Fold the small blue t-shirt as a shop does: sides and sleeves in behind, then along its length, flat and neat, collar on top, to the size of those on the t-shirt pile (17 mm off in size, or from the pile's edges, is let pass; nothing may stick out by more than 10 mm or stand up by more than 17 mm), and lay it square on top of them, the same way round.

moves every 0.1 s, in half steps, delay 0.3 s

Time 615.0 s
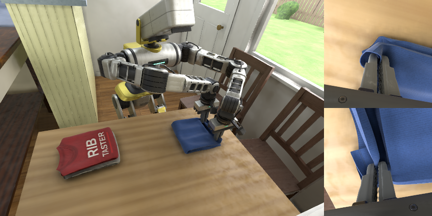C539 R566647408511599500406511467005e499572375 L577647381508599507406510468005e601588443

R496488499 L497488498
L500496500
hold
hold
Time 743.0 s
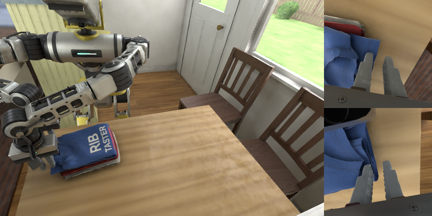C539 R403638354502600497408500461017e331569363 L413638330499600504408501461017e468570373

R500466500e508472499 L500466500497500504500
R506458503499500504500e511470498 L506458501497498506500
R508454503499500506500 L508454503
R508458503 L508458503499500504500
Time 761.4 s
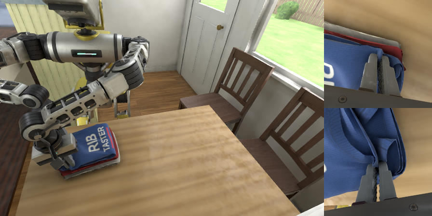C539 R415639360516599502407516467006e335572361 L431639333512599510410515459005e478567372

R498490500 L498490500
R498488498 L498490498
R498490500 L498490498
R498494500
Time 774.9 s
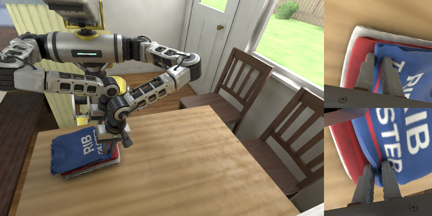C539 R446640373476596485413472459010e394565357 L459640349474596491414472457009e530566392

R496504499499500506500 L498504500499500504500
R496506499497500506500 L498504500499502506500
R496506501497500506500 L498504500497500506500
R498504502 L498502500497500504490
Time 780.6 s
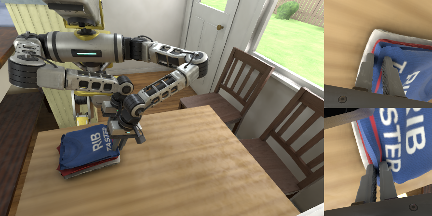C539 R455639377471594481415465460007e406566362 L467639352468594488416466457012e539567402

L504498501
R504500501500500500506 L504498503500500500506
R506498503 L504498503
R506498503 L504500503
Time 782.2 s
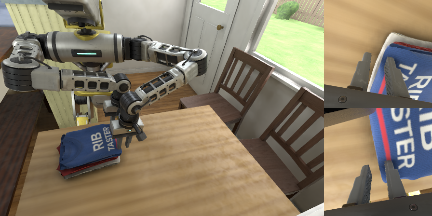C539 R460638380485598489411482458022e403567361 L472638355483598495412482456022e537564400

R511500506 L511502506
R511502506 L511502506
R511502506 L511502506
R511500506 L511500504
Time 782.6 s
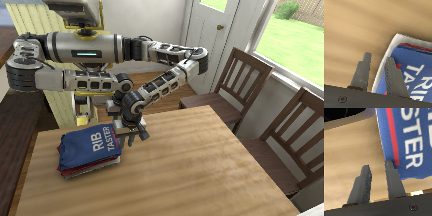C539 R463639381485598489411482457022e405568362 L475639356483598495412482456022e538563402

R509492506 L509490504
R506480503 L508480503
R506474501 L506474503
R504474501500500498500 L504474501502502498500
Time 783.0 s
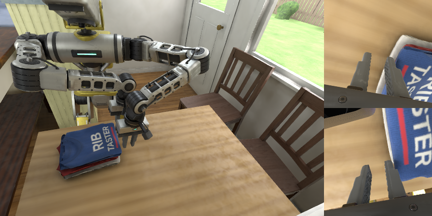C539 R465639382485598489411482457022e407568363 L477639357483598495412482456022e540564404

R496474497501500496500 L496474497503502496500
R487474494503500494503 L487474494503502494503
R483472493503500494500 L483472493503502494500
R483472491503502492500 L483472491503502492500
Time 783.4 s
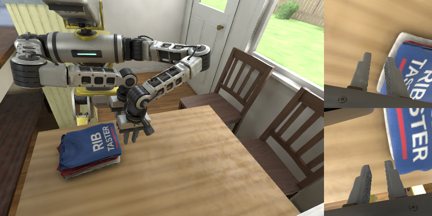C539 R466633383487599489411483457022e408566363 L478633358483599496412483456022e541562406

R485472491503502492500 L485472493503502492500
R485474493503502494500 L485474493503502492500
R491484496 L491484494
R496496497502500498500 Le493490495
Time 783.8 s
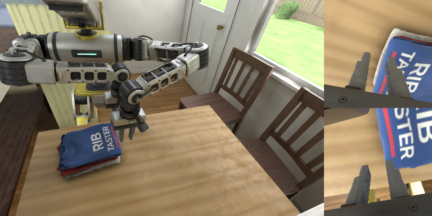C539 R463627381492599492410489458025e402563360 L475627356488599498410489457025e537559402

R500500500
R500500500500500500500
R498502500 L496500499
R485502493 L485502493
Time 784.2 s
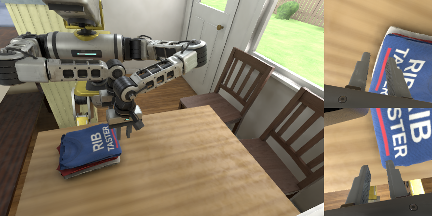C539 R461625380494600493410492458025e397562359 L473625355491600500410491458025e534556399

R470504488500500502503 L470504487500500500503
R458506482 L459506480
R453506479500500500503 L451506477500500502500
R447508476500502500500 L446508474
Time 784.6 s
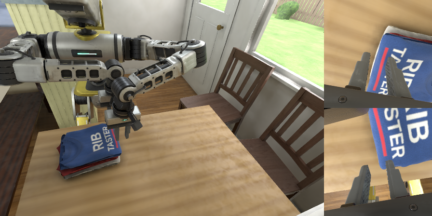C539 R459625379494600493410491458025e396562358 L471625354491600499410491458025e533556398

R441508475500502502500 L442508471500500502503e452500461
R437508475 L438508471e448498462
R435508474500500502503 L436506470498500502500e445500464
R436510472 L434508470
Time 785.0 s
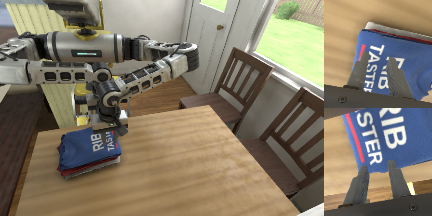C539 R448626375493599493409491459030e386562355 L460626349490599500410491458031e525557390

R436510472 L434508470498502502503
R435508474500502502500 L436508470
R439508475499502504503 L440506471
R445508476 L444506474500500502500
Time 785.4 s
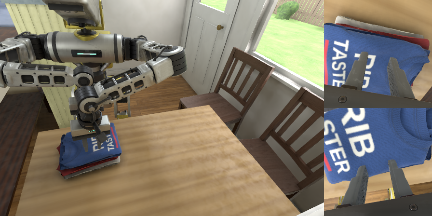C539 R435628369492599492409490459033e372562353 L446628343489599499410490458034e513557382

R449506479 L450506475e450508483
R456506482 L457506478498500502500e457502488
R464506485 L464506484
R479514492498500502500 L479514490
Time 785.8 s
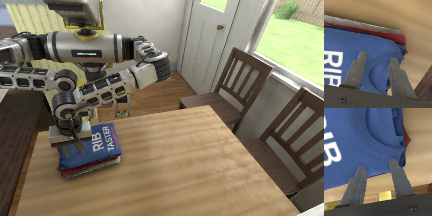C539 R422630364491599492409488460036e359563354 L434629337488599499410489459034e501560376

R492520497 L492520497
R500526500e502504498 L500526500
R502524500 L502524500
R500516500 L500518500
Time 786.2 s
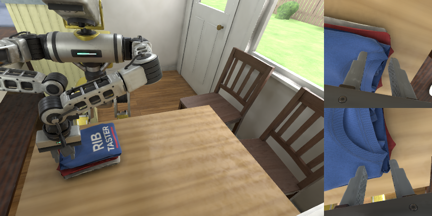C539 R415632361490599492409488460036e351564356 L427632334488599498410488459034e493562374

R500510500 L500510500
R500508498 L500508500
R500508498 L500508500
R500508500 L500508500
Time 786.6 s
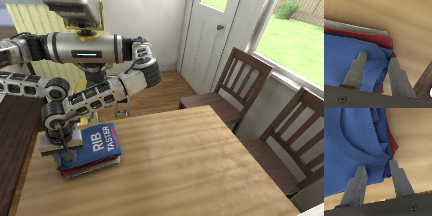C539 R416637361490599491409487460036e352566355 L428636334488599498410488459034e493565374

R500508502 L500508500
R498504500 L498504500
R496502497 L496502497
R494500497 L494500497
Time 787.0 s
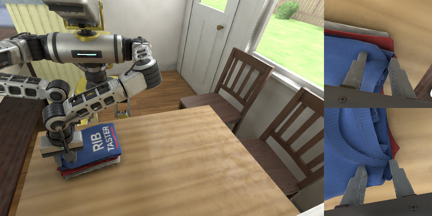C539 R416638361490599491409487460036e352567355 L428638334488599498410488459034e493566373

R492502499 L492500497
R492500497 L492500499
R494500497 L494500499
hold
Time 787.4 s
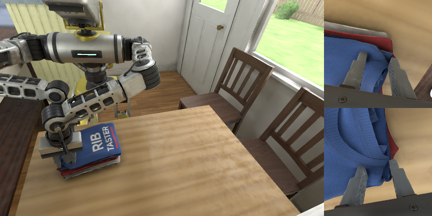C539 R415639361490599491409488460036e351567355 L427638333488599498410488459034e492566373

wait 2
R496502499 L496500497
R494502499 L494500497
R492500499 L492500497
R492500497 L492500497
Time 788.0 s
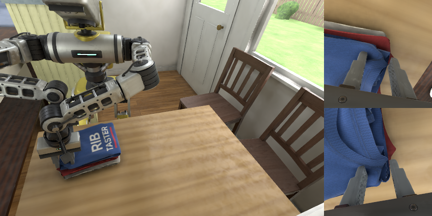C539 R414639361490599491409488460036e350567355 L426638333488599498410488459034e491567373

R492500497 L492502497
R492502497 L494502497
R492502499 L494500497
R492500499 L494500497
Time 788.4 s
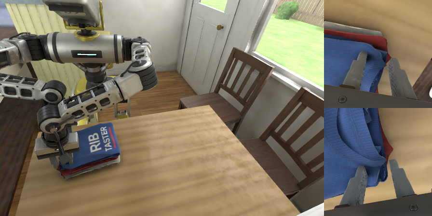C539 R413639360490599491409488460036e348567356 L425638332488599498410488459034e489567373

R492500499 L492500497
R492500497 L492500497e490498498
R494502497 L492500497e494494501
R494502499 L494502497
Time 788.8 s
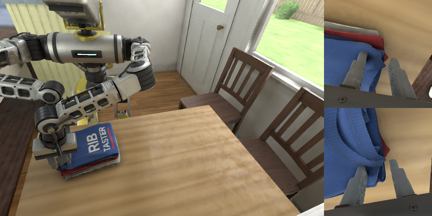C539 R411639360490599491409488460036e347567356 L423638332488599498410488459034e488567373

hold
hold
hold
R498496498 L500496500
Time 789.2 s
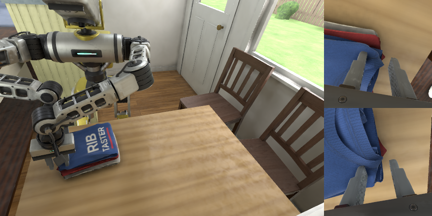C539 R410639359490599491409488460036e346567357 L422638331488599498410488459034e486567372

R498492498 L500492500
R500490500 L500488500
R500490500 L500488500
R500490500 L500490500
R500490500500500498500 L500492500
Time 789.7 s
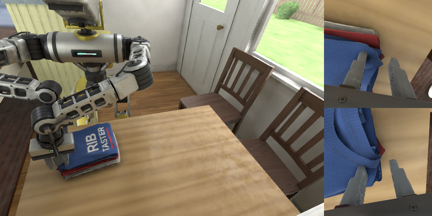C539 R409638359490599491409488460036e345566357 L422638331488599498410488459034e486567372

R502492498503500492500 L500494500505500493500
R503496494507500485500 L498496502509502485500
R499498494507500481500 L495498503509502483500
R499498494507498481497 L498498502509502483500
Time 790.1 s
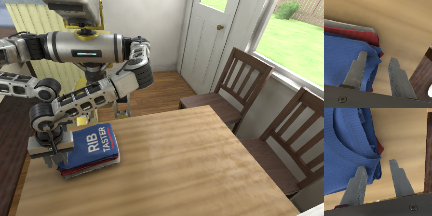C539 R409636359491599491409488460036e345565357 L422635331488599498410488459034e486566373

R503496496507498481500 L500498502509500481500
R503498496507500481500 L500498502509500481497
R501498496507500483500 L498498502509500483500
R501496494505498483500 L500500502507502483500
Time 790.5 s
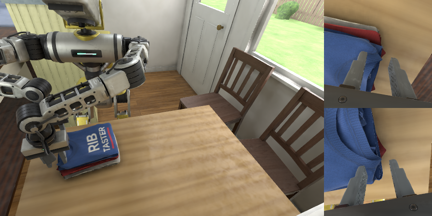C539 R410635358503600496409501459034e337567360 L421635331499600505409501459034e478566372

L500500500504502489500
R500500498501500496500 L500500500
hold
R500500500
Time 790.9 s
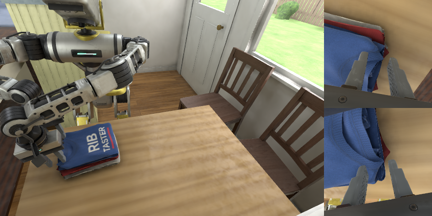C539 R410634357516599501410515459033e330570364 L421634332512599511410516460031e468568373

hold
hold
hold
R500506500503500496500 L500504500
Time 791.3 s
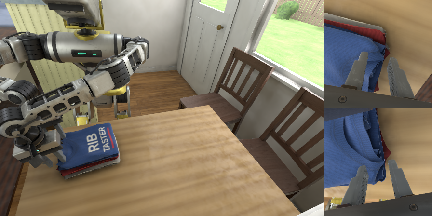C539 R410634357518598502411517459033e329570364 L421634332514598512410517461031e466568373

R500510500503500494500 L500508500
R500512500503500494500 L502510500
R500512500503500492500 L502510500
R500514500503500492500 L502510500
R500512498503500492500 L500510500
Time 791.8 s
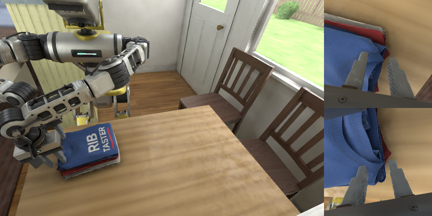C539 R410635357520598503411520459033e328571365 L421635332514598512410517461031e466568373

R500510500 L500508500
R500506500 L500506500
R500506500 L500506500
R500506500 L500506500
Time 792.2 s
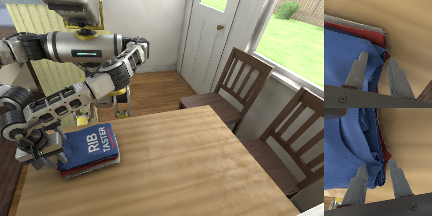C539 R410638357525597506412526460033e326574366 L422637332514598512410517461031e467570373

hold
hold
hold
hold
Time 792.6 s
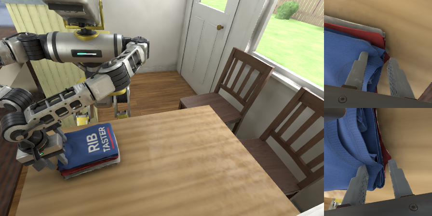C539 R410639357526596506412526460033e326574367 L422639332514598512410517461031e467570373

R500500500503498496500
R500500500503498492500
R500500500504500491500
R500498500504500489500
R498498498504500489500
R500498500504500491495 L500500500500500500496
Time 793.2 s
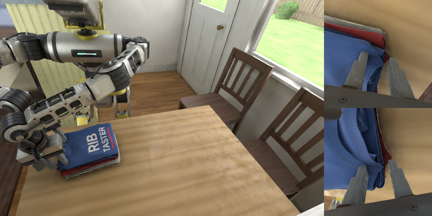C539 R410639357528596507413529459033e325575367 L422639332514598512410517461031e467570373

R502500500503500494500 L502500500
R504498501502500498495 L506500503500500500494
R506498501 L506498503e504490499
R506498503500500500495 L506498503500500500496
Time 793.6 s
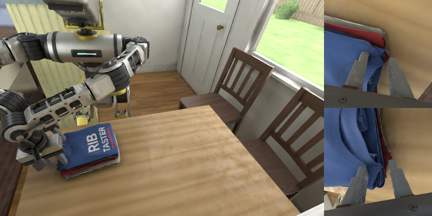C539 R410639357535593510416536460028e322576370 L422639332514598512410517461027e467570373

R504498503
R504498503500500500495 L504500501500500500495
R504498503 L506500501
R504498501500500500497 L506498503500500500497
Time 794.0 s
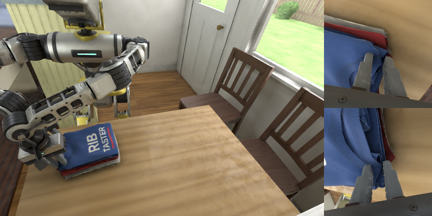C539 R411639357536593511416537461018e322577370 L423638332514598512410517461017e468569373

R506498501 L504498503
R506498503500500500497 L504500503500500500497
R504498503 L506500501
R504498503500500500504 L506498501500500500505
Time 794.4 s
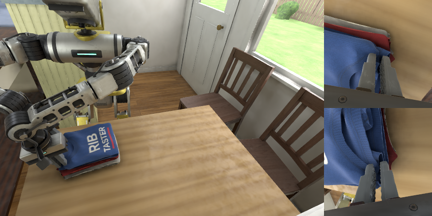C539 R412638358536593511416537460009e323577369 L424638333514598512410517461009e469568373

hold
hold
R500500500500500500495 L500500500500500500495
hold
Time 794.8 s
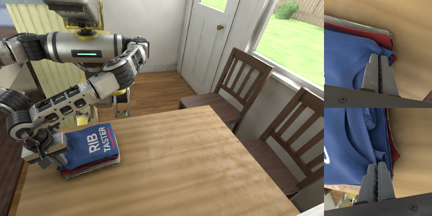C539 R413638358536593511416537461005e323576369 L425638333514598512410517461005e471568372

hold
L500502500
hold
hold
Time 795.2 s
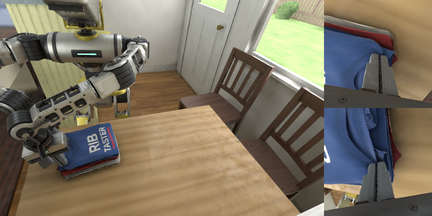C539 R413638358536593511416538461002e323576369 L425638333514598512410517461002e471568372

hold
L500500500
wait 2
R496498497 L496498499
R494494497 L492494497
R491494496 L491492496
R491494496 L492494497
R492496497500500502500 L492496497
R492498497497500504500 L492498497
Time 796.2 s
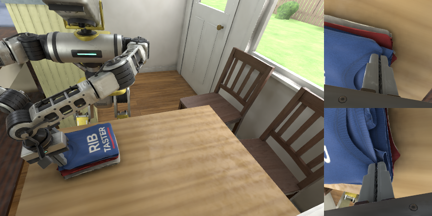C539 R412637358536593511416538461002e323576369 L424637333514598512410517461002e470568373

R492500497497500504500 L492500497
R492500497497500504500 L492502497
R492502497499500506500e503488496 L491502494
R492502497499500506500 L491500496
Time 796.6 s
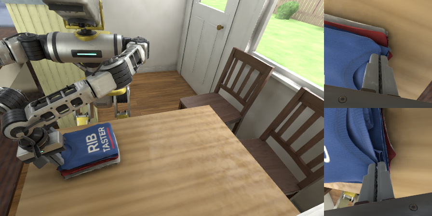C539 R410636357535593510416536460002e322576370 L422636332514598512410517461002e468568373

R492500497497500504500 L492500497
R491500496497500504500 L493500495
R491500496497500504500 L493500495
R492500497499500506500 L492500497
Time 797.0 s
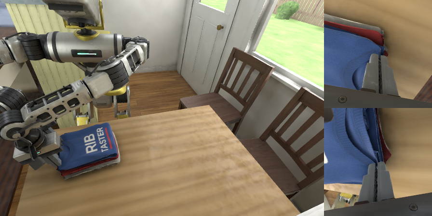C539 R409636356532594509414533460002e322574369 L421636332514598512410517461002e465569373

R492500497499500506500 L492500497
R492500497 L492500497
R494500499498500502500
R498500500
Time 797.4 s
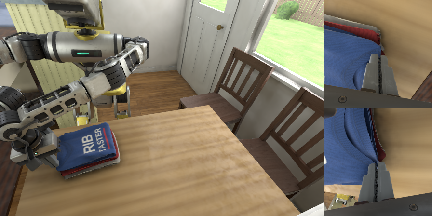C539 R407636356529595507413529459002e322573370 L419636331514598512410517461002e463570374

hold
hold
R502504500 L500504500
R504508503 L502506500
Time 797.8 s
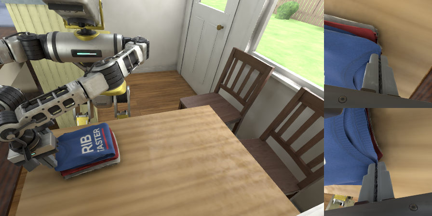C539 R406636355527596506413527459002e322573370 L418636330514598512410517461002e461571374

R504510503 L504508501
R502508502500500500510 L504506499500498500510
R498506500500500502506 L500504498500500502506
R496504499499502506506 L496502499499500504509
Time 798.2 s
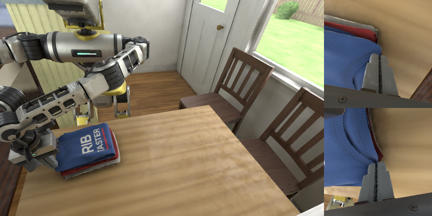C539 R407638356527596506413527459002e322573369 L418637330514598511410517461002e461571374

R496502497499502506500 L496502499499500504500
R496500497497500506506 L496502499497500504514
R496500497497500506500 L494500497497500504500
R496500499497500506500 L494498497497500506500
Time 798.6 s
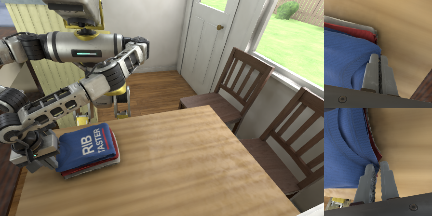C539 R406639356525597506412525460011e323574369 L418638330512599511410516460002e462571374

R492502499497500508500 L492500497499500506500
R489502496496500509500 L489500494497498506500
R485502493496500509500 L485502493497498506500
R485500493497500508500 L487502494497500508500
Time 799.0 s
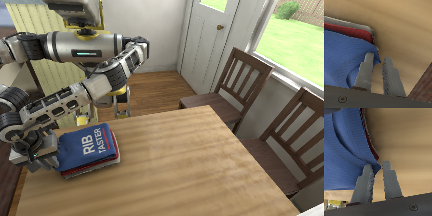C539 R405639355521598504411521459016e324573368 L417638330509599509409512460016e464571373

R487500496497500508500 L487500494497500508500
R487502496496502509500 L489500494497500506500
R487502496496502509500 L487500494497500506500
R487500496497500508500 L487500494497500506500
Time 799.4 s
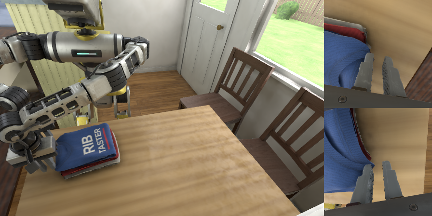C539 R402639354515599501410514459016e325572368 L414638328504600507409507459016e463572373

R491490496 L491492496499500504500
R494478497 L494482497500500502500
R496472499 L496476497
R496472499500500502500 L496476499e495478503
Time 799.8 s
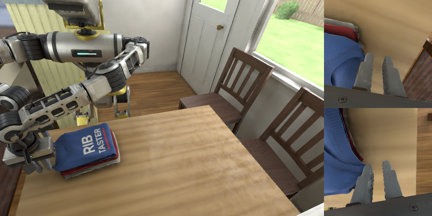C539 R399639353509600498409507459016e325571367 L412638327500600506409502459016e463572373

R502472502497500504500 L502472500500500502500e508478499
R509470506497500504503 L510470502497500504503e531476497
R513468506497500506500 L514468502497500506500
R511470508499500506500 L511468504499500506503
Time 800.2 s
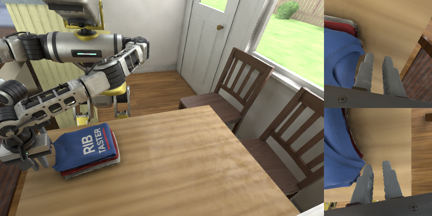C539 R399633353508600498409506459016e324569368 L411633327499600505409502459016e462569374

R511470508499500506500 L511470504499500506500
R511470506497500506500 L514472502497500506500
R508480503 L510482502
hold
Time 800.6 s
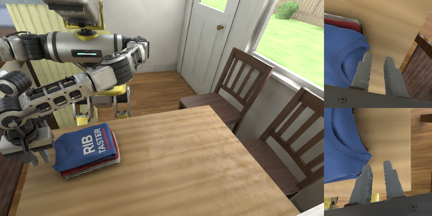C539 R401627354504600496409502459019e327566366 L413626327495600504409497459020e469565373

L498500500
hold
R504502501500502500497 L502500500500498500497
R515506507502506500500e518492491 L515504507
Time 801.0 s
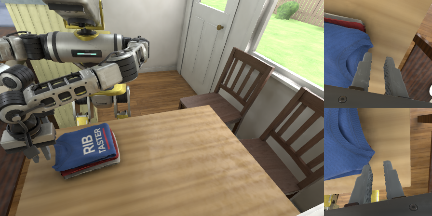C539 R402623355502600495409500459019e329563365 L415623328493600502409495459020e473562373

R528508515502508502500 L528508511500498500496
R535510518500510502500 L536510515
R535512518500510502494 L536510516500498500497e542490501
R533512518500510502500 L536512516500498498500e538490503
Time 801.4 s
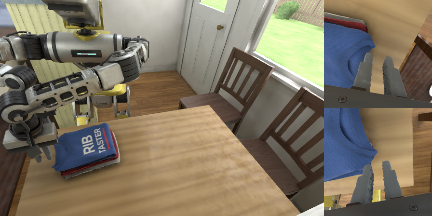C539 R404624356502600496408500461016e331563364 L417624328494600502409495458013e475562373

R535510518500510502500 L536512515500498498500e538492505
R535510518500510500500 L536512515500498500500
R533510518500510500497 L534510514500498500496
R533510518502510502500 L534510514500498498500
